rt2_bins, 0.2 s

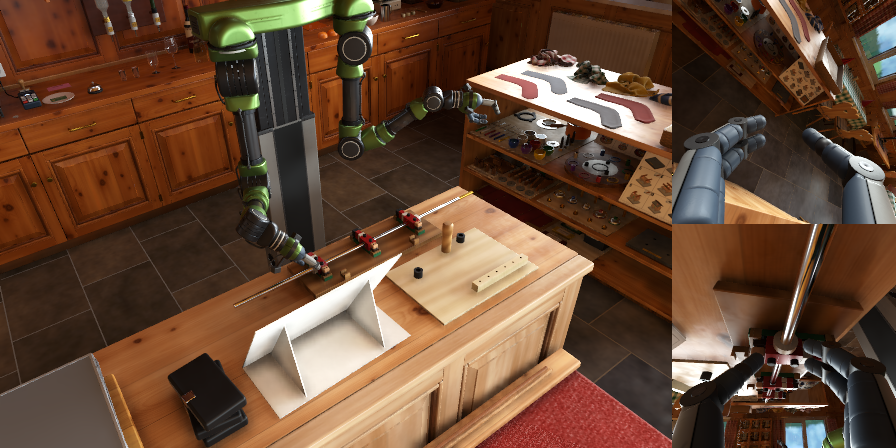R 446 -243 946, -10 56 -82, -97 -24 -4, 43, tips 0 -31 145, 12 29 146, -12 30 147. L 355 623 1143, 23 78 -58, 72 27 64, 40, tips 0 29 146, 12 -28 146, -12 -28 146. Base. Camera 1543 -829 1967, -69 43 -58, 57 82 -6

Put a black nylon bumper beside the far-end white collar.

0 128 128 129 128 128 128 168 128 128 128 128 128 128 128 128 128 128 128 128 128 128 128 176 128 128 128 128 128 128 128 128 128 128 128 128
